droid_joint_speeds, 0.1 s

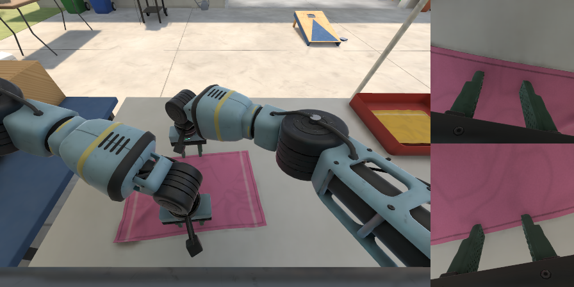R joints 106 -11 -97 48 86 -80 -126, 556 84 37, 0 -1 -100, -9 100 -1, 48. L joints 119 21 -116 126 77 -69 113, 326 66 37, 0 1 -100, -9 100 1, 46. Torso joints 410. Base. Head 0 50. Camera 189 0 531, 64 0 -77, 0 -100 0

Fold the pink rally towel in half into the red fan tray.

[-0.06, 0.00, -0.02, -0.04, -0.03, 0.05, -0.03, 0.56, -0.09, -0.02, -0.06, -0.06, -0.10, 0.03, 0.00, 0.58, 0.000, 0.000, 0.000, 0.00, 0.00, 0.00]
